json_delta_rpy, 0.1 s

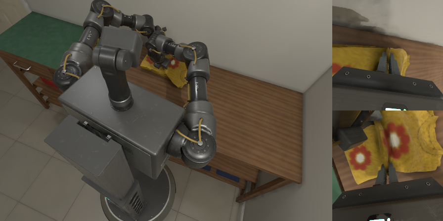R 576 155 81, 47 8 -88, -3 -99 -11, 8. L 712 156 80, 46 -38 -80, -3 -91 41, 8. Base. Camera -190 -268 942, 49 24 -84, 50 -86 4

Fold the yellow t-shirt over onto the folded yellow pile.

{"right": {"position": {"x": 1.4, "y": -4.7, "z": -0.3}, "rotation": {"roll": 0.0, "pitch": 0.0, "yaw": -0.5}}, "left": {"position": {"x": 1.1, "y": -5.6, "z": 0.3}, "rotation": {"roll": 0.0, "pitch": 0.0, "yaw": -0.5}}, "base": {"forward": 0.0, "left": 0.0, "turn_left": 0.6}}
